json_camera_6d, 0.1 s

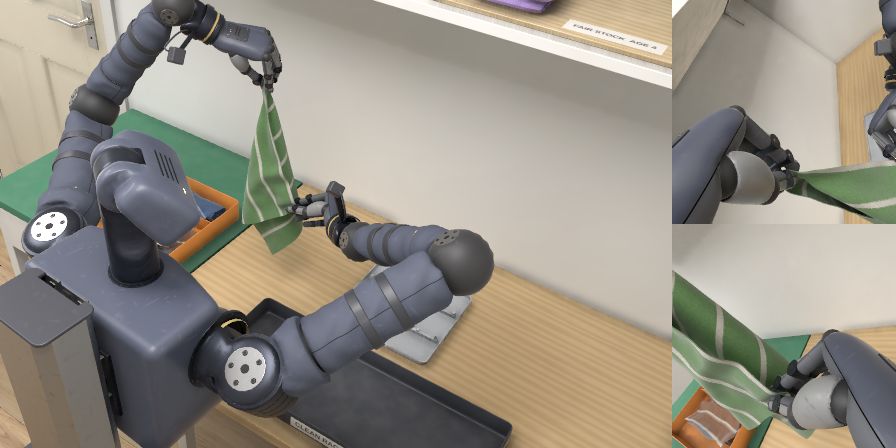R -84 -34 1504, -86 2 51, 42 -55 72, 0, tips 16 40 125, 22 50 126, 7 48 127, -12 47 121, -28 50 109. L -130 -262 1391, 26 55 79, -96 5 28, 0, tips 14 -42 125, 21 -52 126, 4 -47 125, -13 -47 122, -28 -49 109. Camera 1183, 5 -78 -62
{"right": {"position": [-0.084, -0.034, 1.504], "rotation": [-0.296, -0.837, -0.461, 0.421, -0.547, 0.724], "gripper": 0.000, "thumb": [0.016, 0.040, 0.125], "index": [0.022, 0.050, 0.126], "middle": [0.007, 0.048, 0.127], "ring": [-0.012, 0.047, 0.121], "little": [-0.028, 0.050, 0.109]}, "left": {"position": [-0.130, -0.262, 1.391], "rotation": [-0.119, 0.833, -0.541, -0.959, 0.046, 0.281], "gripper": 0.000, "thumb": [0.014, -0.042, 0.125], "index": [0.021, -0.052, 0.126], "middle": [0.004, -0.047, 0.125], "ring": [-0.013, -0.047, 0.122], "little": [-0.028, -0.049, 0.109]}}

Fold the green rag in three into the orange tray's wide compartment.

{"right": {"position": [-0.081, -0.052, 1.497], "rotation": [-0.369, -0.839, -0.400, 0.437, -0.537, 0.722], "gripper": 0.000, "thumb": [0.019, 0.074, 0.108], "index": [0.019, 0.031, 0.117], "middle": [0.005, 0.038, 0.121], "ring": [-0.012, 0.048, 0.121], "little": [-0.028, 0.049, 0.109]}, "left": {"position": [-0.149, -0.273, 1.400], "rotation": [-0.054, 0.822, -0.567, -0.971, 0.089, 0.222], "gripper": 0.000, "thumb": [0.019, -0.076, 0.108], "index": [0.019, -0.031, 0.116], "middle": [0.005, -0.039, 0.121], "ring": [-0.013, -0.047, 0.122], "little": [-0.028, -0.050, 0.109]}}
